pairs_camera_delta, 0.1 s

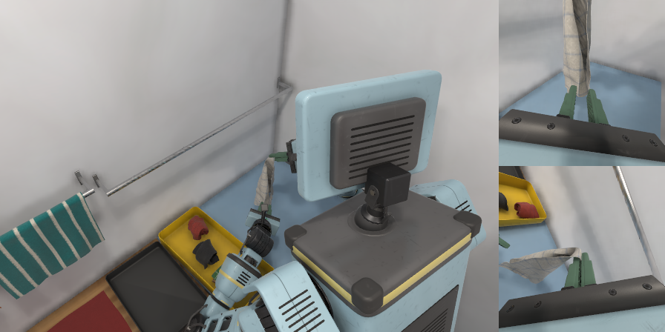R 87 -32 1131, -82 3 56, -21 -95 -25, 2. L 60 155 1170, 14 -43 89, 94 35 2, 20. Base. Camera 1099, 2 -72 -70

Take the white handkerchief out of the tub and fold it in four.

R: position x=+0 y=+0 z=+0 grip=+1 | L: position x=+9 y=+5 z=+4 rotation rx=+0.0 ry=+3.7 rz=-7.4 grip=-3 | base forward=+0 left=+0 turn_left=+0.0
